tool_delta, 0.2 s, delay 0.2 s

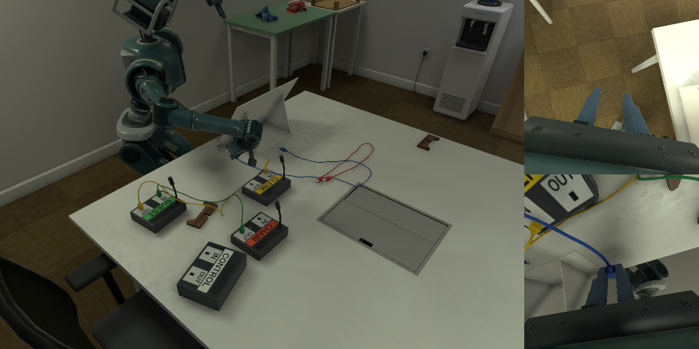R -103 816 1224, -35 79 50, -81 1 -58, 14. L -219 551 2216, 38 91 16, 39 0 -92, 35. Base. Camera 983, 0 60 80, 100 0 0

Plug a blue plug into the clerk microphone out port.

R500500500499501500494 L500500500500500500500 B493510394
